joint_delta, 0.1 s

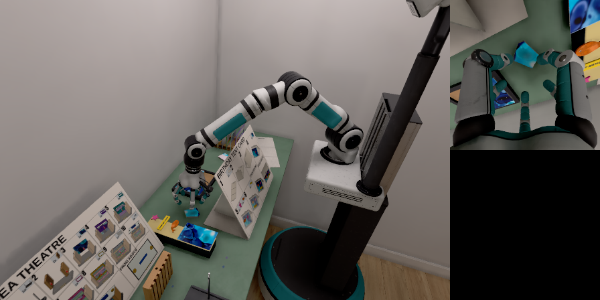R joints -37 46 79 0 49 23, 588 394 70, 7 6 -100, 97 23 9, 75, tips 0 -46 147, 43 -14 146, 27 37 146, -27 37 146, -44 -14 147. Torso joints 637. Base. Camera 195 1098 841, 28 -79 -55, -93 -37 4

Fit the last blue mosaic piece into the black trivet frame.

R486551448498549450501t500500500i500500500m500500500r500500500l500500500 B500500500
